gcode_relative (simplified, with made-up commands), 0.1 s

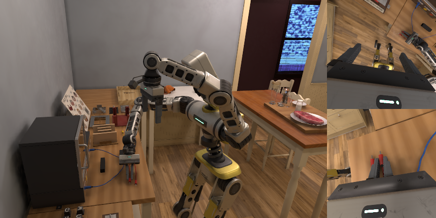R 477 -85 33, 23 66 -71, 94 -33 0, 12. L 462 144 491, 0 0 -100, 0 -100 0, 110. Base. Camera 825 921 858, -44 -82 -37, -89 46 3

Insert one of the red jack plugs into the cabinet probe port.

T1 G91 G1 X1.5 Y-2.3 Z13.1 A0.0 B0.0 C-3.6 S0.0
